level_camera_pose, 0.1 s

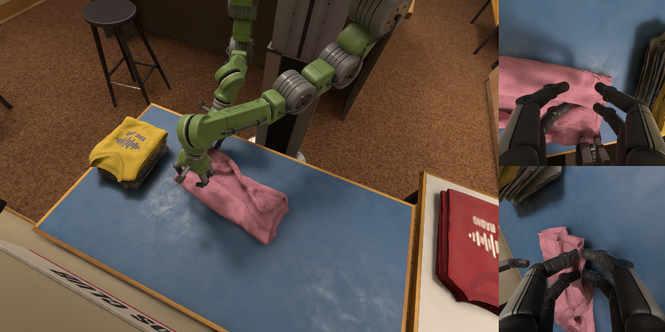R -100 735 538, -28 86 -42, 48 51 71, 0, tips 18 -8 145, 18 7 144, -18 7 144, -18 -9 144. L -137 709 401, -16 98 8, -89 -18 42, 37, tips 19 27 147, 18 -27 147, -18 -27 147, -18 26 147. Base. Camera 1615, 5 85 53, 100 -6 0
R475684384472586458548551571000t500500500i500500500m500500500r500500500 L466677350484598508411482542037t500500500i500500500m500500500r500500500 B500500500

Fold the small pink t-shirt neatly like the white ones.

Rt501522488i500470481m500469480r500532480 L460679355482598510417479552037i500499500
